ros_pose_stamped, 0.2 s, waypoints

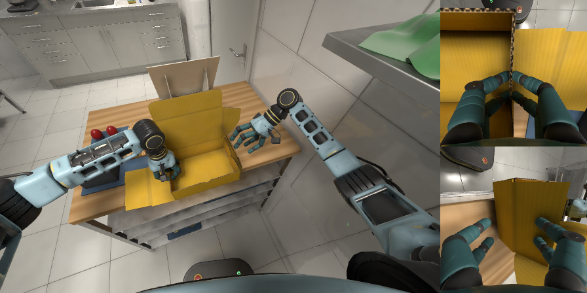R 514 -132 1013, -15 66 -73, -17 71 68, 69, tips 18 -43 129, 19 42 129, -19 42 129, -19 -43 129. L 453 149 950, 0 0 -100, -23 97 0, 0, tips 19 3 130, 19 -11 130, -19 -11 129, -19 3 127. Base. Head -6 52. Camera 128 -9 1511, 61 -6 -79, -11 -99 0
right_pose: {position: {x: 0.5135, y: -0.1320, z: 1.0129}, orientation: {x: 0.106, y: -0.925, z: -0.363, w: 0.040}}
right_gripper: {position: 0.0685}
right_thumb: {thumb_x: 0.0184, thumb_y: -0.0432, thumb_z: 0.1292}
right_index: {index_x: 0.0186, index_y: 0.0416, index_z: 0.1295}
right_middle: {middle_x: -0.0186, middle_y: 0.0423, middle_z: 0.1293}
right_ring: {ring_x: -0.0186, ring_y: -0.0428, ring_z: 0.1294}
left_pose: {position: {x: 0.4534, y: 0.1492, z: 0.9497}, orientation: {x: -0.115, y: 0.993, z: -0.002, w: 0.002}}
left_gripper: {position: 0.0000}
left_thumb: {thumb_x: 0.0186, thumb_y: 0.0030, thumb_z: 0.1297}
left_index: {index_x: 0.0186, index_y: -0.0113, index_z: 0.1300}
left_middle: {middle_x: -0.0186, middle_y: -0.0108, middle_z: 0.1288}
left_ring: {ring_x: -0.0186, ring_y: 0.0032, ring_z: 0.1271}
base: {forward: 0.0000, left: 0.0000, turn_left: 0.000}
head: {pan: -0.106, tilt: 0.907}

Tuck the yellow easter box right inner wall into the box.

right_pose: {position: {x: 0.5060, y: -0.1015, z: 1.0052}, orientation: {x: 0.106, y: -0.925, z: -0.363, w: 0.041}}
right_gripper: {position: 0.0704}
right_thumb: {thumb_x: 0.0184, thumb_y: -0.0431, thumb_z: 0.1295}
right_index: {index_x: 0.0186, index_y: 0.0428, index_z: 0.1295}
right_middle: {middle_x: -0.0186, middle_y: 0.0432, middle_z: 0.1296}
right_ring: {ring_x: -0.0186, ring_y: -0.0429, ring_z: 0.1293}
left_pose: {position: {x: 0.4533, y: 0.1496, z: 0.9472}, orientation: {x: -0.115, y: 0.993, z: -0.001, w: 0.000}}
left_thumb: {thumb_x: 0.0188, thumb_y: -0.0048, thumb_z: 0.1252}
left_index: {index_x: 0.0186, index_y: -0.0020, index_z: 0.1262}
left_middle: {middle_x: -0.0186, middle_y: -0.0023, middle_z: 0.1251}
left_ring: {ring_x: -0.0186, ring_y: -0.0090, ring_z: 0.1204}
